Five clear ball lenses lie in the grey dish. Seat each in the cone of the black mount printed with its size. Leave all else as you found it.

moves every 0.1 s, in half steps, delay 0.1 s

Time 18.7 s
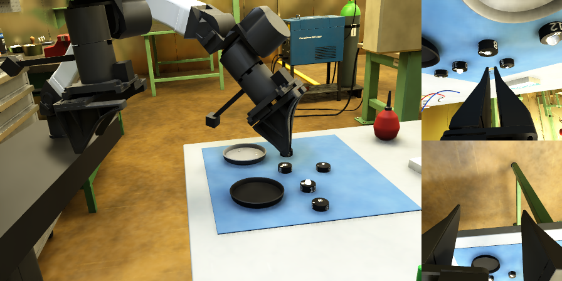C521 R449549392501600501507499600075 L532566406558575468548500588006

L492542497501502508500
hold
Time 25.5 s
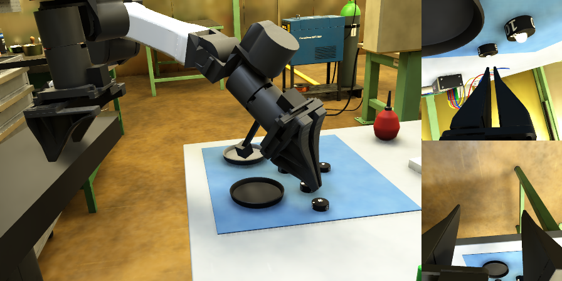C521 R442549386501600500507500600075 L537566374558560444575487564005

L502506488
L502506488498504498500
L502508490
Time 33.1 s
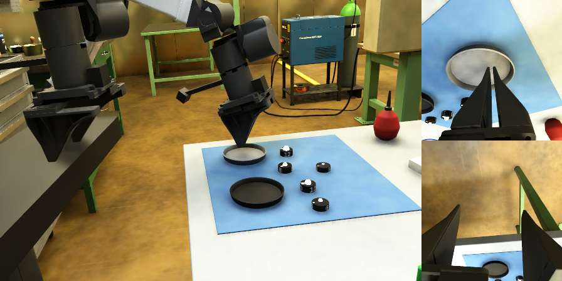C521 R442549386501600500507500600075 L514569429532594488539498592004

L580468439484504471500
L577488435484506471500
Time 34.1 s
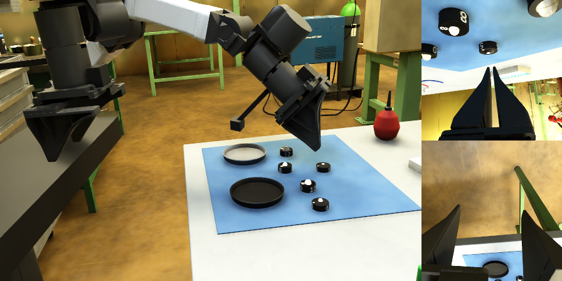C521 R442549386501600500507500600075 L547565406567567468544500590004

L506522487
hold
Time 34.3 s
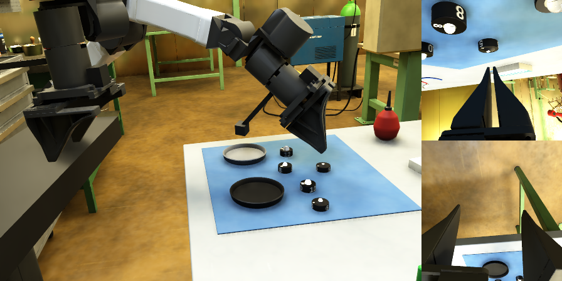C521 R442549386501600500507500600075 L548565405568565467543500590004

hold
L499534492
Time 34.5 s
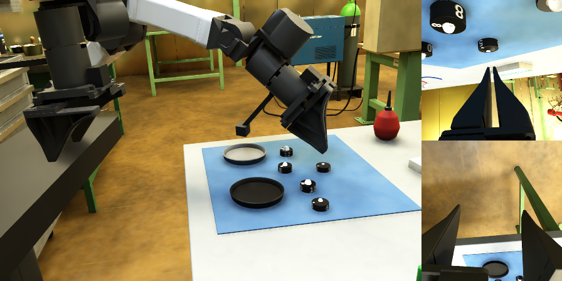C521 R442549386501600500507500600075 L549565405569565467543500590004

L501544494499502504500
L499546494
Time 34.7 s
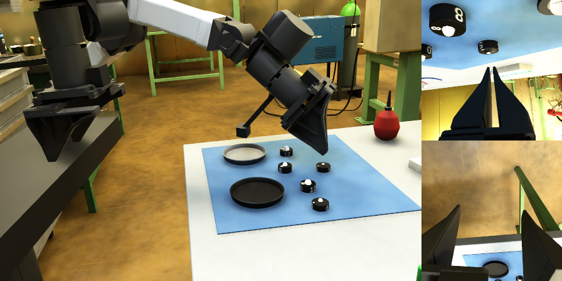C521 R442549386501600500507500600075 L549567405568565467543501590004

L495538493501504504500
L497530495
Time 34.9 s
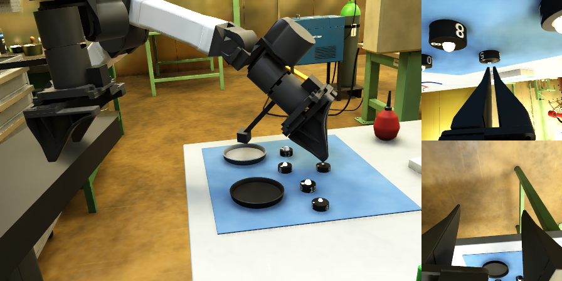C521 R442549386501600500507500600075 L549569405568565467544501590004

L497524495499502504500
hold
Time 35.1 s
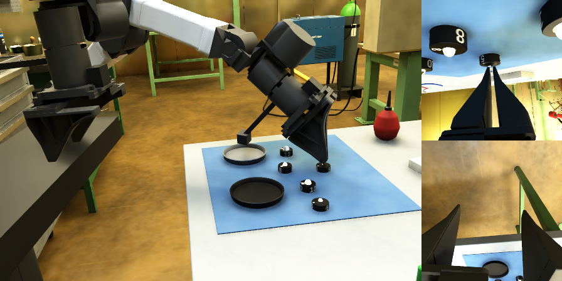C521 R442549386501600500507500600075 L549570405568566467544501590004

hold
L497522495499502504510
L497522495499502504505
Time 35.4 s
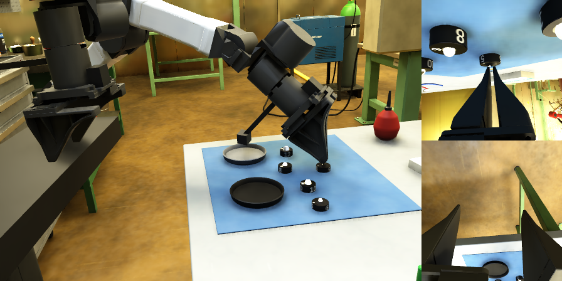C521 R442549386501600500507500600075 L549570405568566467544501590005

hold
L498522498
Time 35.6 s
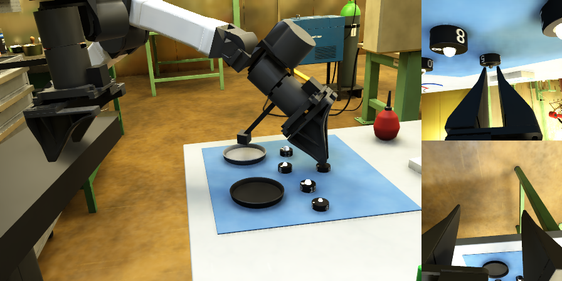C521 R442549386501600500507500600075 L549570404567566466544501590008

hold
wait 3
L494482499500502502506
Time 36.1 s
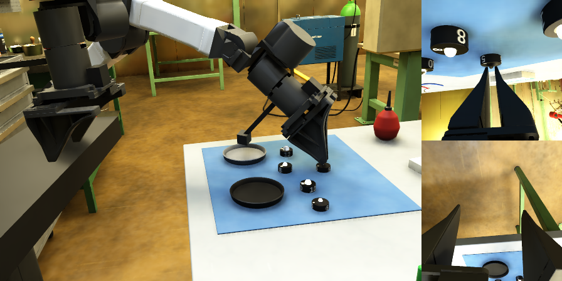C521 R442549386501600500507500600075 L549570404567566466544501590008

L485446506502502502540
L457438520506500511540
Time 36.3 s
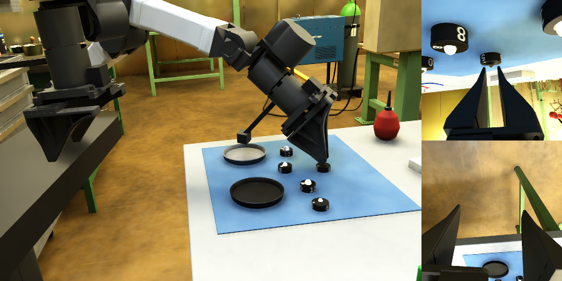C521 R442549386501600500507500600075 L548569405567566466544501590025

L434432532509500518539
L427424537509500518500
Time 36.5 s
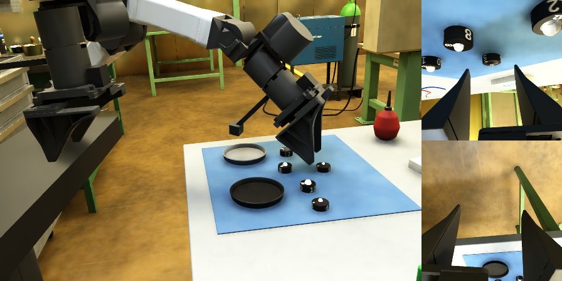C521 R442549386501600500507500600075 L543567407562572469544501590065

L428424535510500516500
L434440532510500516500
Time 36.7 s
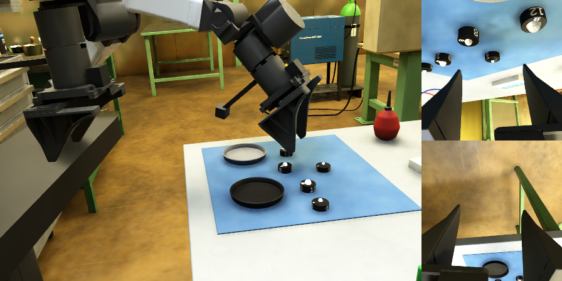C521 R442549386501600500507500600075 L536561411557577472544500590075

L441464531510500516500
L452484523508500513500
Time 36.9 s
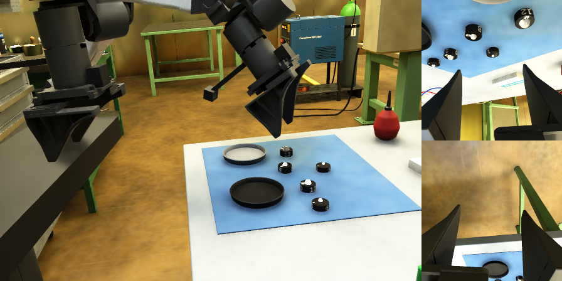C521 R442549386501600500507500600075 L531555414553580474544500590075

L465490517507500509500
L480490511
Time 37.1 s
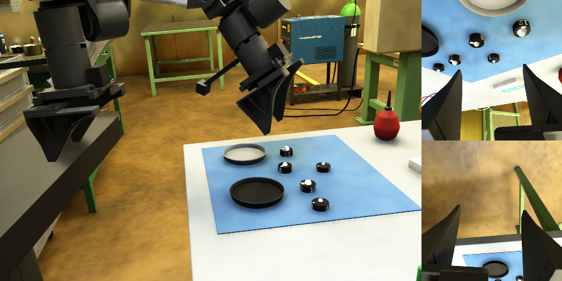C521 R442549386501600500507500600075 L527555415550583475544500590075

hold
hold
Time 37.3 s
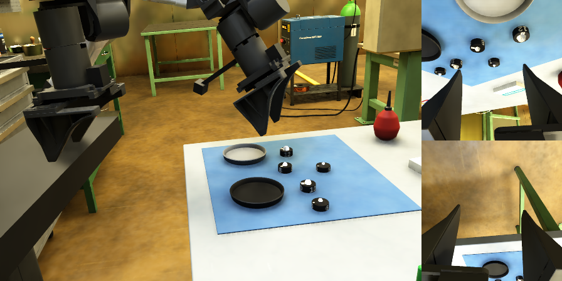C521 R442549386501600500507500600075 L526556416548584476544500590075

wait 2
L493482503
hold
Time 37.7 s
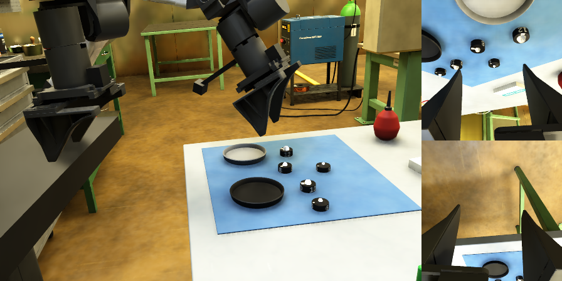C521 R442549386501600500507500600075 L526556416548584476544500590075

hold
hold
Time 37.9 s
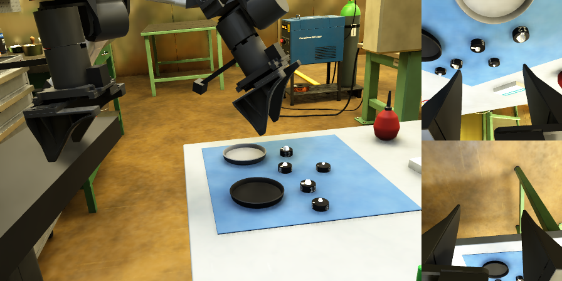C521 R442549386501600500507500600075 L526556416548584476544500590075

hold
hold
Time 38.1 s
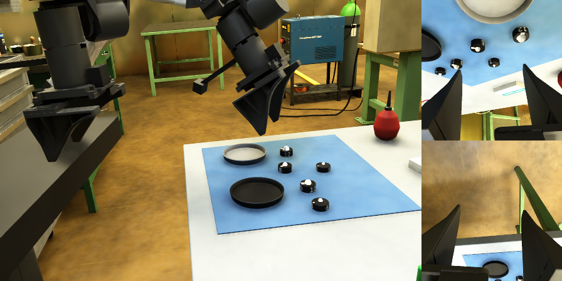C521 R442549386501600500507500600075 L526556416548584476544500590075

hold
hold
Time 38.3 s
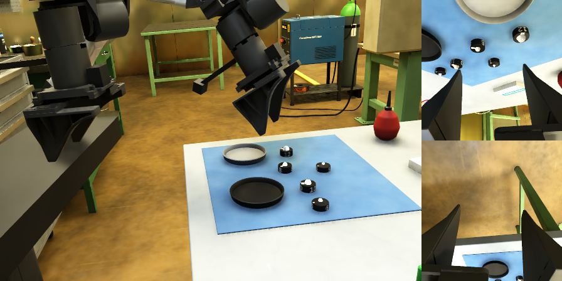C521 R442549386501600500507500600075 L526556416548584476544500590075

hold
hold
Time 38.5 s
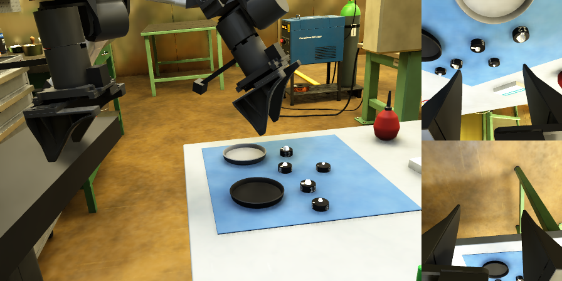C521 R442549386501600500507500600075 L526556416548584476544500590075

done
